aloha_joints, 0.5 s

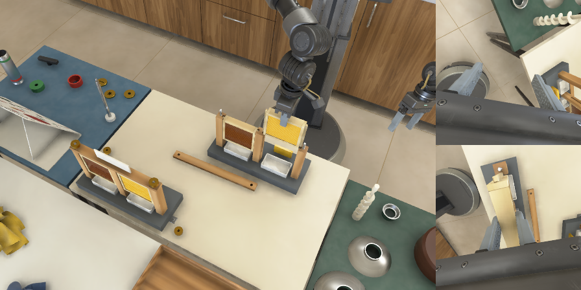R joints 99 -3 -119 51 -72 25 -112, 645 -84 311, 0 0 -100, 98 -21 0, 26. L joints 73 57 -99 119 -51 -29 1, 471 296 188, 33 -19 -93, 58 -73 36, 86. Torso joints 910. Base. Camera 1404 -72 1210, -55 -17 -82, -28 96 -1
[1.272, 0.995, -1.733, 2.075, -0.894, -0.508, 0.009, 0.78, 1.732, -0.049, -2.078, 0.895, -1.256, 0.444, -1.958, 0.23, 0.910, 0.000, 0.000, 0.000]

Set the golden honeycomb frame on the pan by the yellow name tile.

[1.273, 0.993, -1.733, 2.077, -0.896, -0.511, 0.013, 0.78, 1.721, -0.095, -2.118, 0.836, -1.272, 0.470, -1.975, 0.18, 0.910, 0.000, 0.000, 0.000]
